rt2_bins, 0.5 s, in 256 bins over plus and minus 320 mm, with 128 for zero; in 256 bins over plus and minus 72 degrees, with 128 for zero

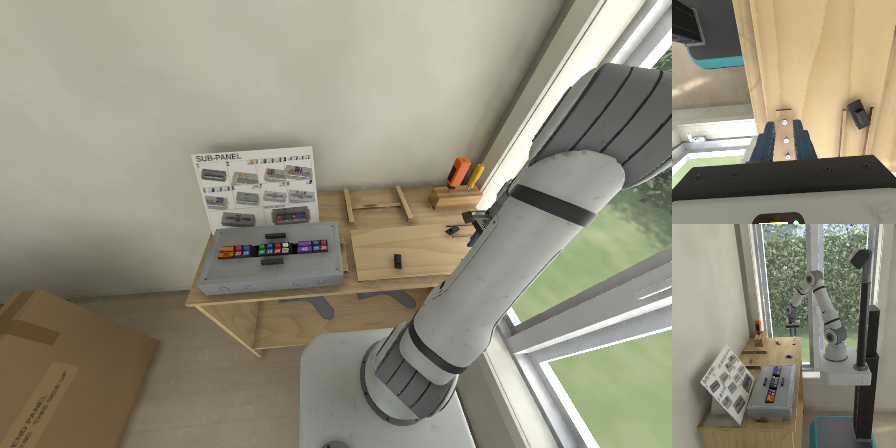R 373 -332 103, 0 1 -100, 100 0 0, 23. Base. Head -5 49. Camera 1 143 694, 65 -6 -75, -9 -100 0

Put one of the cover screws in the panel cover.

0 128 122 116 128 128 128 202 128 128 128 128 128
